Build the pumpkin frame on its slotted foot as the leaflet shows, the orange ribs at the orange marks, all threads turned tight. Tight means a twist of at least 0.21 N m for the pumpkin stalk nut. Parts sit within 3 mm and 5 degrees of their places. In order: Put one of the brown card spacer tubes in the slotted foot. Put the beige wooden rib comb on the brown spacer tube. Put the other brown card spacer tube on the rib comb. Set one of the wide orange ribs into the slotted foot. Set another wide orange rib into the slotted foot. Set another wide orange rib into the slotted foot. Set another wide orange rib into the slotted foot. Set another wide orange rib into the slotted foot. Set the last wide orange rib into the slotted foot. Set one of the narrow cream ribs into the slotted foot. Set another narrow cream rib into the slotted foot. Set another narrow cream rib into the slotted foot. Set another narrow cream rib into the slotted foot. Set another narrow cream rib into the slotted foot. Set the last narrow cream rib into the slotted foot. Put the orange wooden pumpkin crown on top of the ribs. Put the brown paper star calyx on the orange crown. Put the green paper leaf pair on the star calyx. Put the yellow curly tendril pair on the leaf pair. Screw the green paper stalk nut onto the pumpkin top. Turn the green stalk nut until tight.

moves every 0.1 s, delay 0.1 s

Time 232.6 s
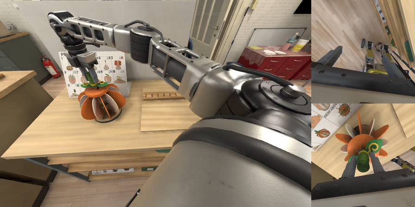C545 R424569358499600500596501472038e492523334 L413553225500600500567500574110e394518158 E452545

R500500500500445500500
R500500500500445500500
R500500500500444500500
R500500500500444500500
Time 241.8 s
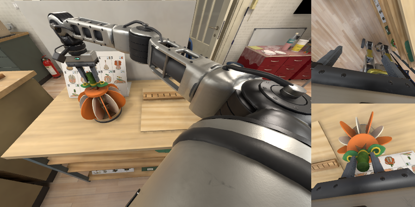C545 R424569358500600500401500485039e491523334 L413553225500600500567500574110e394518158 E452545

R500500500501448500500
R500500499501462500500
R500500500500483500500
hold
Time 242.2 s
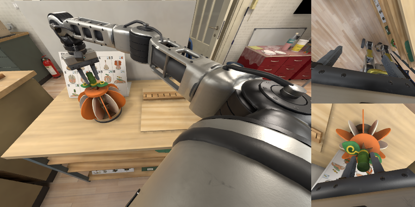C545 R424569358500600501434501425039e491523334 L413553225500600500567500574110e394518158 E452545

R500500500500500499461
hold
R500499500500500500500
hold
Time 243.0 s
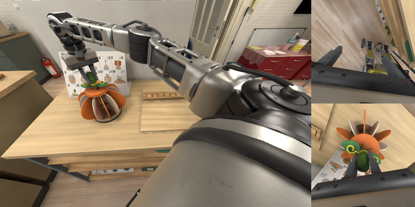C545 R424569358501600500430501428029e491523334 L413553225500600500567500574110e394518158 E452545

R501500500500556500500
R501500500500556500500
R500500500500556500500
R500500500500556500500
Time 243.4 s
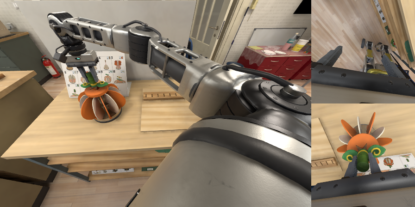C545 R424569358501600500400501500029e491523334 L413553225500600500567500574110e394518158 E452545

R500500500500556500500
R500500500500556500500
R500500500500556500500
R500500501500555500500
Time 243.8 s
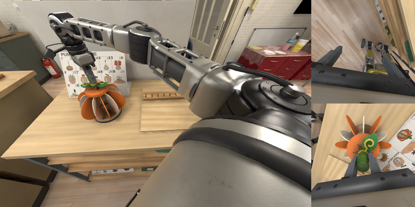C545 R424569358501600499434501575029e491523334 L413553225500600500567500574110e394518158 E452545

R499500501500555500500
R499500501500556500500
R499500501500556500500
R499500501500556500500
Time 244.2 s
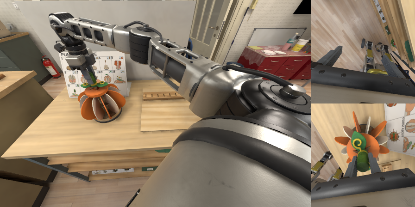C545 R424569358500600499511501599029e491524334 L413553225500600500567500574110e394518159 E452545

R499500501500556500500
R499500502500556500500
R499500502500556500500
R500500502500556500500
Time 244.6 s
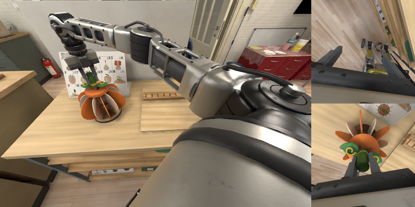C545 R424570358499600499581501559029e491524335 L413553225500600500567500574110e394518159 E452545

R500500502500556500500
R500500502500556500500
R500500502500556500500
R500500502500556500500
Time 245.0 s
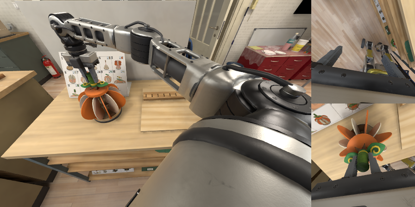C545 R424570358499600500598501479029e492524335 L413553225500600500567500574110e394518159 E452545

R500500502500556500500
R501500502500556500500
R501500502500555500500
R501500502500541500500
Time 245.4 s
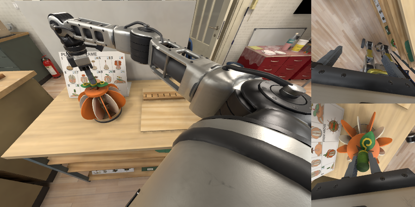C545 R424570358500600500550501413029e492524335 L413553225500600500567500574110e394518159 E452545

R501500502500519500500
hold
hold
R500500500
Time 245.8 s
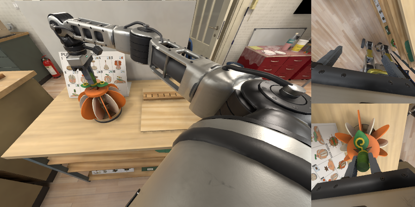C545 R424570358500600501514501401029e491524334 L413553225500600500567500574110e394518159 E452545

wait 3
R500500501500500500510
R500500500500500500509
R500500500
hold
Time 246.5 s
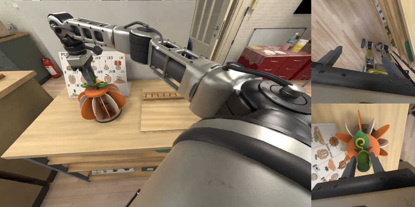C545 R424570358500600501514501401038e491524334 L413553225500600500567500574110e394518158 E452545

R500500500500497500500
R500500500500480500500
R501500501500461500500
R501500501500451500500
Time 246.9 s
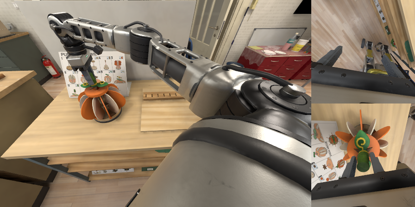C545 R424570358500600501527501404038e491524334 L413553225500600500567500574110e394518158 E452545

R500500500500448500500
R500500500500448500500
R500500500500449500500
R500500500501449500500
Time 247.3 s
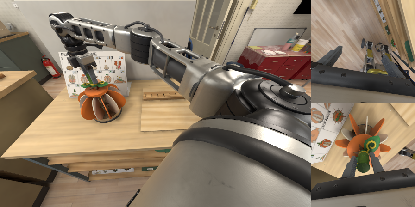C545 R424570359499600500586501448038e492524335 L413553225500600500567500574110e394518158 E452545

R500500500501448500500
R500500500500448500500
R500500500500448500500
R500500500500448500500
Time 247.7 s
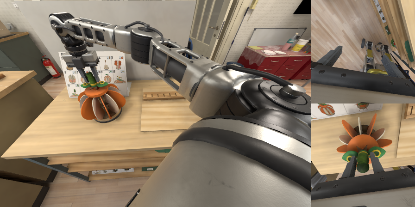C545 R424570359499600500597501523038e492524335 L413553225500600500567500574110e394518158 E452545

R500500500500449500500
R500500500500449500500
R500499500500448500500
R500499500500448500500
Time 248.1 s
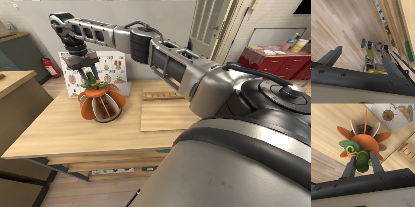C545 R424570358499600499553501585038e491524334 L413553225500600500567500574110e394518158 E452545

R500500500501448500500
R500501500501448500500
R500500500500449500500
R500500500500449500500
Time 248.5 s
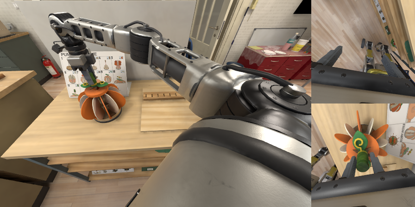C545 R424570358500600500478500597038e491524334 L413553225500600500567500574110e394518158 E452545

R500500500500448500500
R500500500500448500500
R500500500500449500500
R500500500500449500500
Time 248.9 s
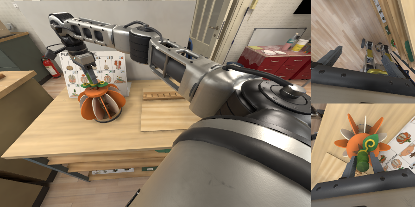C545 R424570358500600500416500554038e491524334 L413553225500600500567500574110e394518158 E452545

R500500500500448500500
R500500500500448500500
R500500500500448500500
R500500500500448499500
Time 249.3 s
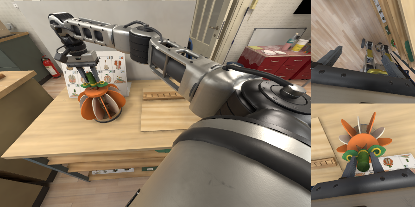C545 R424570358500600500402500479038e491523334 L413553225500600500567500574110e394518158 E452545

R500500500500451500500
R500500500500468500500
R500500501500488500500
hold
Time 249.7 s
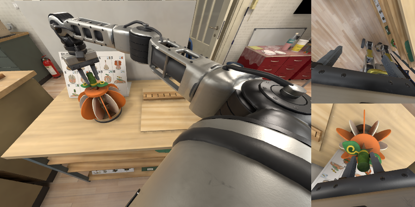C545 R424570359500600500435500424038e491523334 L413553225500600500567500574110e394518158 E452545

R500500500500500500462
hold
R500500500
hold
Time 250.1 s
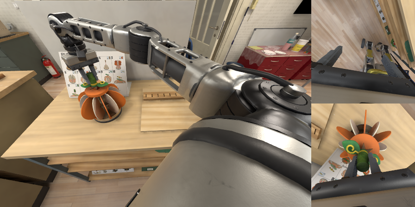C545 R424570358500600500437500422029e491523334 L413553225500600500567500574110e394518158 E452545

R501500501501503500500
R501500501501521500500
R501500501500543500500
R501500500500553500500
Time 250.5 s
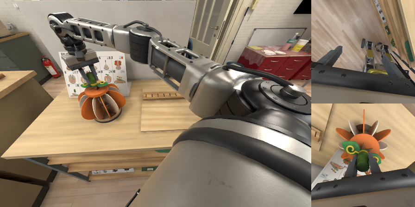C545 R424570358500600500428500431029e491523334 L413553225500600500567500574110e394518158 E452545

R501500500500555500500
R501500500500556500500
R500500500500556500500
R500500500500555500500
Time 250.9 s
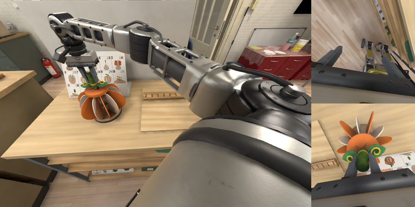C545 R424570358500600500400500505029e491523334 L413553225500600500567500574110e394518158 E452545

R500500500500555500500
R500500500500555500500
R500500500500555500500
R499500500500555500500
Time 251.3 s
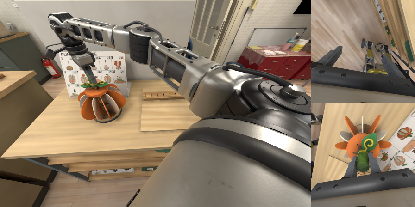C545 R424570358500600500436500577029e491524334 L413553225500600500567500574110e394518158 E452545

R499500501500555500500
R499500501500555501500
R499500501500555501500
R499500501500555501500
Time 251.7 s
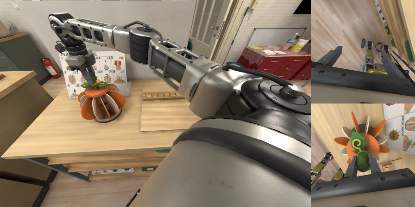C545 R424570358500600500513500599029e491524334 L413553225500600500567500574110e394518159 E452545

R499500501500556501500
R499500502500556501500
R499500502500555501500
R499500502500555501500
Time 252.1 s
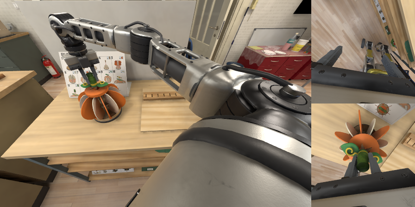C545 R424570358500600500582500557029e491524335 L413553225500600500567500574110e394518158 E452545

R499500502500556501500
R500500501500557500500
R500500500500556500500
R500500500500556500500
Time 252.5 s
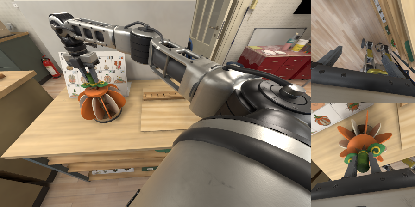C545 R424570358500600500598500479029e491524334 L413553225500600500567500574110e394518158 E452545

R500500500500557500500
R499500500500557501500
R499500501500554501500
R499500500500536501500
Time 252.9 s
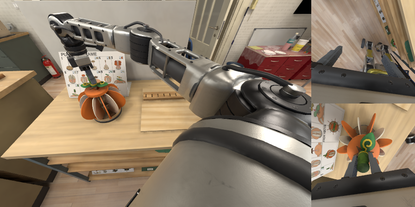C545 R424570359501600501551500414029e491524334 L413553225500600500567500574110e394518158 E452545

hold
R498500501501504501500
hold
hold
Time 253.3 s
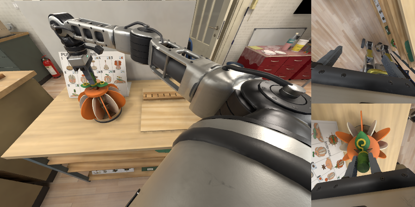C545 R424570358500600500522500402029e491524334 L413553225500600500567500574110e394518158 E452545

R499500501500501500510
R499500501500501500509
hold
hold
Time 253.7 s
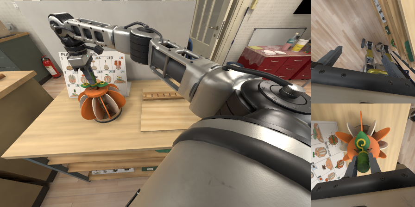C545 R424570358501600500521500402029e491524334 L413553225500600500567500574110e394518158 E452545

hold
hold
hold
hold
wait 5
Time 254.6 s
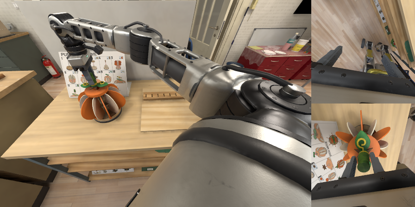C545 R424570359500600500521500402038e491524334 L413553225500600500567500574110e394518158 E452545

R500500499
hold
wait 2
R500492500
R500483500
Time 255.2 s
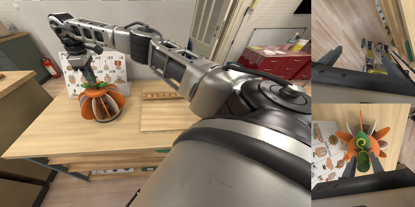C545 R424570358500600500521500402038e491524334 L413553225500600500567500574110e394518158 E452545

R500473500500499500500
R501468499500498500500
R506469495500493500500
R513476490500487500500
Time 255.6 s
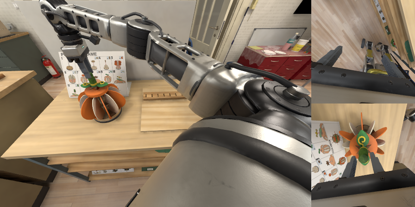C545 R424559358500600500522500402038e490519333 L413553225500600500567500574110e394518158 E452545

R523484483500480500500
R531490477500474500500e540496522
R535496474500472500500e543495520
R535499473500472500500e541490514
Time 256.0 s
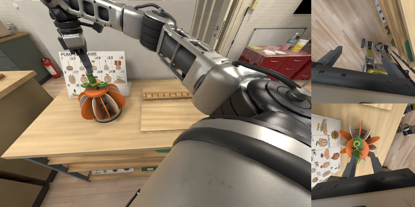C545 R433551351500600501549501413038e502516339 L413553225500600500567500574110e394519158 E452545

R531501476499478499500e534492509
R526501480499485499500e525499507
R518500486499492499500
R512500491
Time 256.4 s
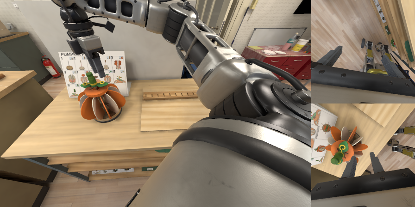C545 R446551341499600501574501433038e517513344 L413552225500600500567500574110e394518158 E452545

R506501495
R501500499500500500500
hold
hold
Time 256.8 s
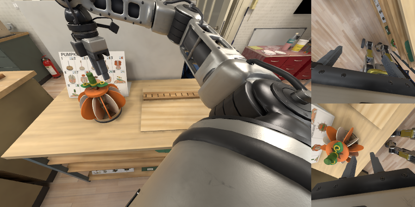C545 R450551339500600501576501435038e520514345 L413553225500600500567500574110e394519158 E452545

hold
hold
hold
hold
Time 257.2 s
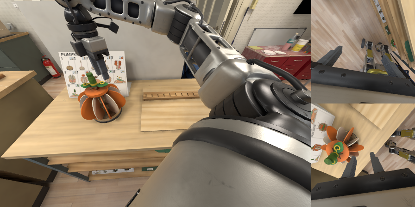C545 R450551339500600501576501435038e519513345 L413553225500600500567500574110e394519158 E452545

hold
hold
hold
hold
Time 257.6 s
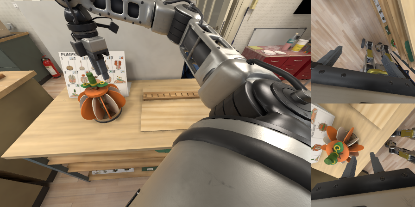C545 R450551339500600501576501435038e519513345 L413553225500600500567500574110e394518158 E452545

done
